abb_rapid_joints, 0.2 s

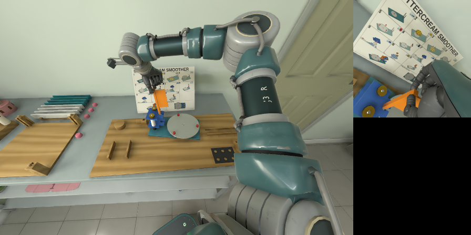R joints 121 33 -118 89 85 -88 81, 602 -181 238, -22 -10 -97, 82 -56 -13, 1, tips 17 34 106, 19 56 108, 6 45 63, -10 43 56, -22 42 51. Torso joints 721. Base. Head -29 46. Camera 125 -42 563, 61 -33 -72, -48 -88 0
MoveAbsJ [120.7,32.8,-118.0,88.6,84.6,-87.9,80.6], vmax, fine, tool0;
g_MoveTo 1.2;
Set_thumb [17.3,34.1,106.4];
Set_index [18.5,56.0,108.3];
Set_middle [6.5,44.7,63.0];
Set_ring [-10.0,43.2,55.6];
Set_little [-21.8,41.6,50.8];
Set_torso [720.9];
Set_base [0.0,0.0,0.0];
Set_head [-28.7,45.9];

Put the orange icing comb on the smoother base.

MoveAbsJ [120.5,32.9,-118.0,88.9,84.4,-87.7,80.9], vmax, fine, tool0;
g_MoveTo 0.5;
Set_thumb [17.6,42.1,102.5];
Set_index [20.5,47.0,102.2];
Set_middle [6.5,44.8,63.0];
Set_ring [-10.1,43.5,55.4];
Set_little [-21.1,40.8,51.5];
Set_base [-0.1,0.0,0.0];
Set_head [-28.6,45.9];
